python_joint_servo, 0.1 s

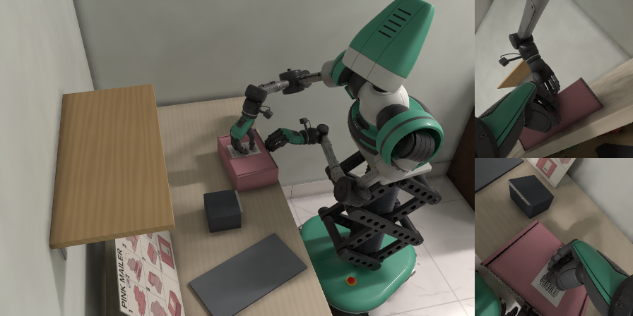R joints 55 43 -41 113 57 -92 35, 489 -133 96, -28 3 -96, 92 29 -25, 10, tips 15 34 125, 21 59 125, 4 58 125, -13 60 121, -28 62 109. L joints 37 -10 -92 86 -67 -100 86, 394 -177 50, 83 9 -56, -55 -6 -83, 10, tips 15 -35 124, 21 -60 125, 4 -60 126, -12 -60 122, -27 -62 109. Torso joints 199. Base. Camera 830 1180 1285, -16 -72 -67, -98 22 0
right.servo_j([0.961, 0.744, -0.714, 1.977, 0.992, -1.607, 0.603])
right.gripper.move(0.010)
right.move_thumb(0.015, 0.034, 0.125)
right.move_index(0.021, 0.059, 0.125)
right.move_middle(0.004, 0.058, 0.125)
right.move_ring(-0.013, 0.060, 0.121)
right.move_little(-0.028, 0.062, 0.109)
left.servo_j([0.638, -0.166, -1.612, 1.493, -1.172, -1.748, 1.501])
left.gripper.move(0.010)
left.move_thumb(0.015, -0.035, 0.124)
left.move_index(0.021, -0.060, 0.125)
left.move_middle(0.004, -0.060, 0.126)
left.move_ring(-0.012, -0.060, 0.122)
left.move_little(-0.027, -0.062, 0.109)
torso.move(0.199)
base.move(0.000, 0.000, 0.000)

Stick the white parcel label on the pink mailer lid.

right.servo_j([0.876, 0.829, -0.684, 2.132, 1.012, -1.610, 0.671])
right.gripper.move(0.011)
right.move_index(0.021, 0.060, 0.125)
right.move_middle(0.004, 0.061, 0.126)
right.move_ring(-0.012, 0.060, 0.122)
left.servo_j([0.638, -0.167, -1.611, 1.491, -1.172, -1.747, 1.502])
left.move_ring(-0.013, -0.060, 0.122)
